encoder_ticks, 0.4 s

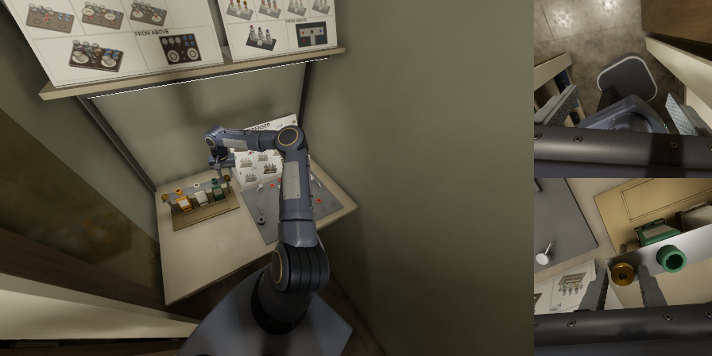R joints 38 56 52 71 -63 78 -125, 571 -329 145, -1 0 -100, 59 80 0, 37. L joints 6 -33 -12 112 -26 94 35, 169 385 390, 0 0 -100, 82 -57 0, 110. Torso joints 587. Base. Head -45 48. Camera 27 -56 779, 47 -47 -75, -71 -70 0
2476,2689,2636,2856,1329,2937,628,37,2114,1668,1909,3321,1755,3121,2451,110,587,0,0,2048,1531,2598

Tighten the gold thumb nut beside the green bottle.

2477,2690,2640,2855,1326,2940,569,0,2114,1668,1910,3321,1755,3122,2451,110,587,0,0,2048,1532,2598
